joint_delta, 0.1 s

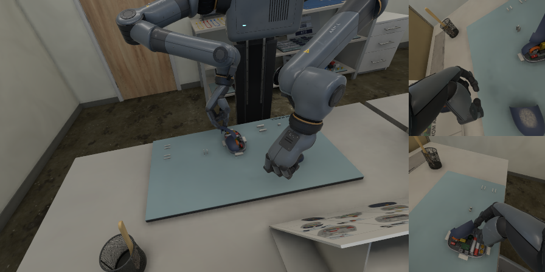R joints 50 72 -69 128 -134 85 -12, 430 -180 840, 36 37 -86, 9 -93 -36, 0, tips 19 51 118, 25 62 125, 6 43 75, -13 40 66. L joints 89 21 -102 63 106 -48 -6, 633 -30 836, -17 30 -94, -47 81 34, 6, tips 17 -30 107, 25 -62 109, 6 -44 75, -13 -40 66. Torso joints 644. Base. Camera 992 -180 1259, -77 -11 -63, -3 99 -14

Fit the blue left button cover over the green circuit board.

R519391508444520620642500t501506497i499493498m500501499r500500499 L501501501501501499500500t500501500i500500500m500500500r500500500 T499
